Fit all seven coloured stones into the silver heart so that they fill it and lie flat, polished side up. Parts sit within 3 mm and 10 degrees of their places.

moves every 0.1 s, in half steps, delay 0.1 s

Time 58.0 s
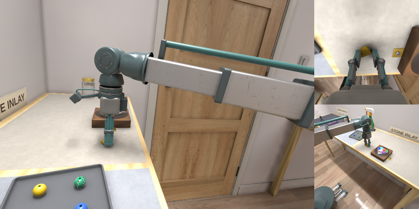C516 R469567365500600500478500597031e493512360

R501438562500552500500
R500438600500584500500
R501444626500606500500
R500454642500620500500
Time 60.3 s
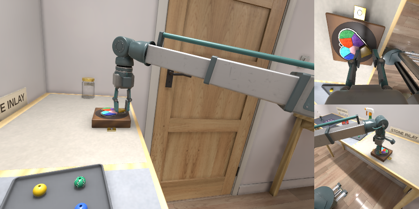C516 R469556409500600500588500548031e491502399

R494502500
R494502500
R496504500
hold
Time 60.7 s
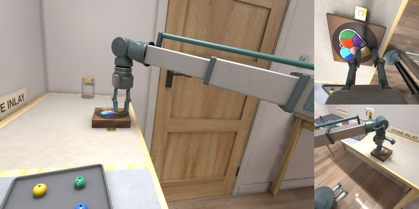C516 R468557409500600500588500548031e491503399

hold
hold
R500500500500500500510
R500500500500500500505
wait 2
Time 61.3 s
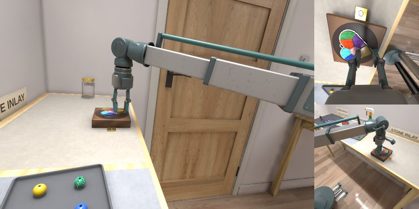C516 R468557409500600500588500548031e491503399

R500496500
R500484500
R500464500
R500438500
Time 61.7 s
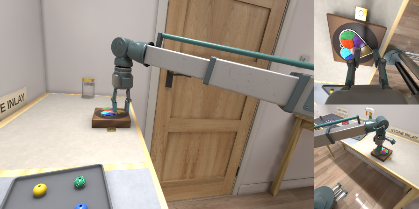C516 R468557409500600500588500548036e491503399

R500420500500500500540
R500418500500500500540
R500430500500500500540
R500450500500500500540
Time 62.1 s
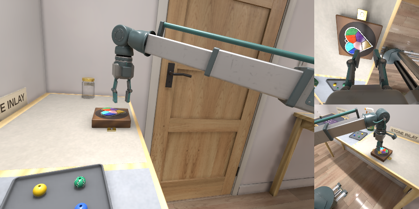C516 R468545409500600500588500548039e490493399

R500466500500500500540
R500482500500500500534
hold
hold
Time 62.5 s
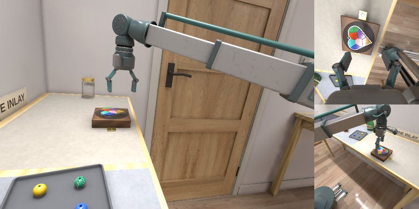C516 R468539409500600500588500548082e490487399

hold
hold
hold
hold
